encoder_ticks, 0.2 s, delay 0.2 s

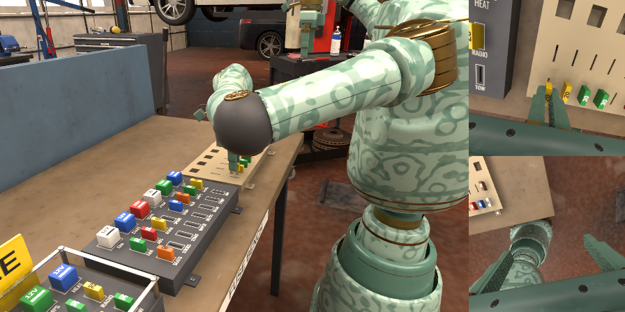R joints 142 61 -101 132 -98 119 -150, 331 -242 300, 0 0 -100, 0 -100 0, 110. L joints 82 45 -83 116 112 -110 107, 430 177 63, 0 0 -100, 0 -100 0, 8. Torso joints 289. Base. Camera 172 838 427, 33 -84 -43, -93 -36 -1
3659,2744,898,3548,936,3398,345,110,2976,2556,1100,3372,3320,798,3260,8,289,0,0,2048

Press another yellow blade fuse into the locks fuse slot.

3660,2744,898,3547,936,3399,345,110,3033,2652,1132,3403,3424,750,3220,0,289,0,0,2048
